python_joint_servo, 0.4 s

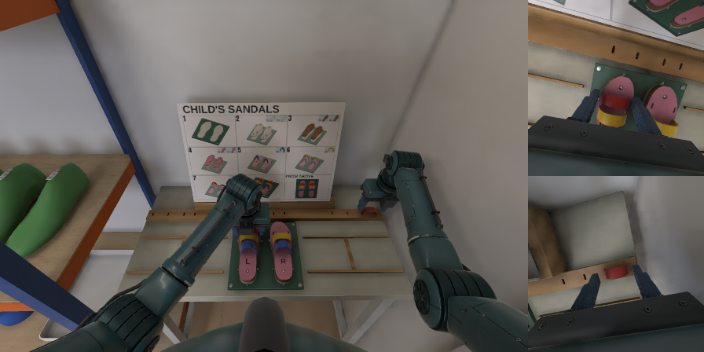R joints 38 9 4 57 7 -85 -8, 593 -327 49, 20 0 -98, 0 -100 0, 59. L joints 30 -2 -34 75 8 -92 34, 511 42 45, 20 0 -98, 1 -100 0, 58. Torso joints 493. Base. Head 0 43. Camera 112 0 626, 73 0 -68, 0 -100 0
right.servo_j([0.667, 0.164, 0.069, 1.001, 0.115, -1.482, -0.146])
right.gripper.move(0.059)
left.servo_j([0.525, -0.042, -0.593, 1.307, 0.141, -1.598, 0.588])
left.gripper.move(0.058)
torso.move(0.493)
base.move(0.000, 0.000, 0.000)
head.move(0.001, 0.751)

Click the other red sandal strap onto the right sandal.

right.servo_j([0.669, 0.165, 0.072, 0.941, 0.125, -1.418, -0.165])
right.gripper.move(0.054)
left.servo_j([0.539, -0.025, -0.572, 1.418, 0.158, -1.713, 0.581])
head.move(0.000, 0.751)
